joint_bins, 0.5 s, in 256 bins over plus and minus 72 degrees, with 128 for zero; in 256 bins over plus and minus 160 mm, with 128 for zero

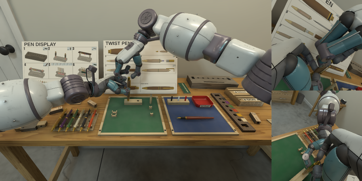R joints 128 21 -79 68 121 -88 -67, 808 35 139, 0 0 -100, -46 89 0, 9, tips 24 38 133, 26 79 135, 9 54 93. L joints 112 54 -83 111 52 -25 111, 809 31 82, 8 -90 -42, -99 -13 9, 0, tips 25 -43 133, 28 -71 136, 9 -55 79. Torso joints 275. Base. Head 0 32. Camera 269 0 419, 84 0 -53, 0 -100 0

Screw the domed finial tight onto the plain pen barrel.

128 128 128 128 128 128 128 0 128 132 128 129 123 128 128 128 128 128 128 128 128 128 128 128 0 128 128 128 128 128 128 128 128 128 128 128 128 128 128 128
